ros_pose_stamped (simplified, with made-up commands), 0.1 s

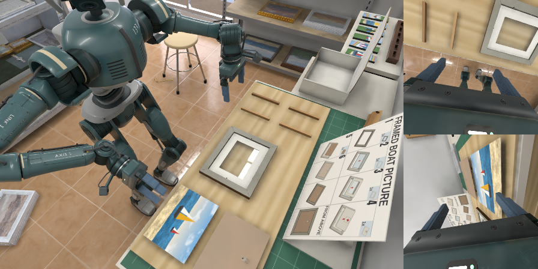R 451 -295 108, 93 0 -37, -37 0 -93, 110. L 457 165 181, 15 1 -99, 2 -100 -1, 110. Base. Camera 741 -495 792, -35 53 -78, 85 53 -2
right_pose: {position: {x: 0.4512, y: -0.2951, z: 0.1077}, orientation: {x: -0.585, y: 0.586, z: -0.395, w: 0.397}}
right_gripper: {position: 0.1100}
left_pose: {position: {x: 0.4568, y: 0.1654, z: 0.1807}, orientation: {x: -0.997, y: -0.009, z: -0.074, w: 0.005}}
left_gripper: {position: 0.1099}
base: {forward: 0.0000, left: 0.0000, turn_left: 0.000}

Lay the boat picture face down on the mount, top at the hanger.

right_pose: {position: {x: 0.4511, y: -0.2961, z: 0.1012}, orientation: {x: -0.578, y: 0.576, z: -0.410, w: 0.408}}
left_pose: {position: {x: 0.4569, y: 0.1654, z: 0.1806}, orientation: {x: -0.997, y: -0.009, z: -0.074, w: 0.005}}
